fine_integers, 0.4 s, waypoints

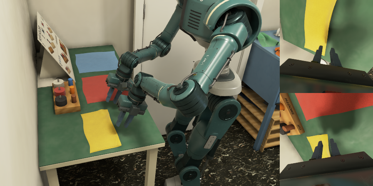R 445 8 839, 39 8 -92, -90 -17 -40, 25. L 408 181 841, 39 6 -92, -90 -17 -40, 26. Base. Camera 475 1065 1583, -12 -82 -55, -99 12 4
44463,811,83943,-21551,17906,-3680,2541,40802,18134,84061,-21620,17975,-3865,2575,0,0,0

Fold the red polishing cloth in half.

45189,-6143,84381,-22250,18481,-2802,3113,41533,11177,84523,-22273,18526,-2926,3024,0,1,1
